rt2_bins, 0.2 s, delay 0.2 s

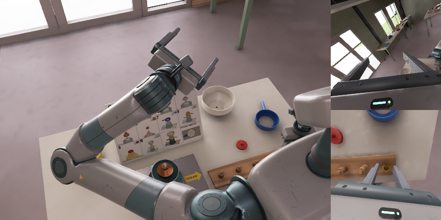R 366 -407 840, -1 0 -100, -34 -94 0, 52. L 506 51 1521, 61 -77 -21, -76 -49 -41, 128. Camera -117 435 2130, 58 -26 -77, -43 -90 -2

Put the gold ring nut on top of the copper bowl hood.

0 128 128 127 128 128 128 231 128 128 128 128 128 128 0
